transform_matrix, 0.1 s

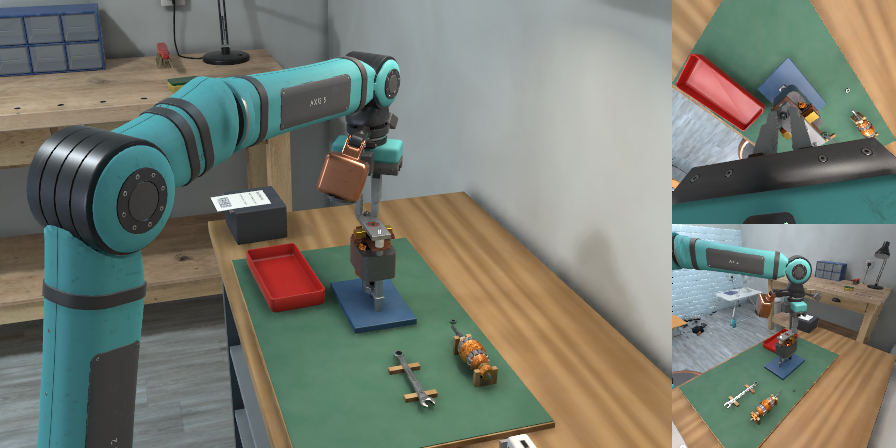R 555 472 188, 0 0 -100, 88 -48 0, 17. Camera 218 -686 728, 21 88 -43, 97 -24 -1
matrix: 0.475 0.880 0.001 0.555 0.880 -0.475 0.004 0.472 0.004 -0.001 -1.000 0.188; gripper: 0.017

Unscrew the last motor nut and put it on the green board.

matrix: 0.475 0.880 0.001 0.555 0.880 -0.475 0.003 0.472 0.004 0.000 -1.000 0.187; gripper: 0.000
